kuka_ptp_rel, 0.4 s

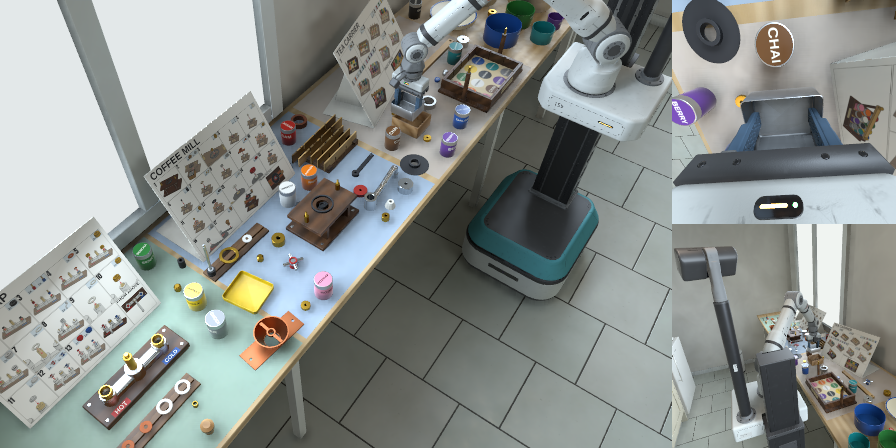R joints 47 45 90 0 45 -47, 471 -437 111, 0 0 -100, 1 -100 0, 63. Torso joints 595. Base. Camera 1830 284 1410, -50 -37 -78, -60 80 0

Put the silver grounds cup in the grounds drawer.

PTP_REL {A1 -0.20, A2 0.22, A3 -0.16, A4 -0.04, A5 -0.05, A6 0.22}
GRIP(70.8)
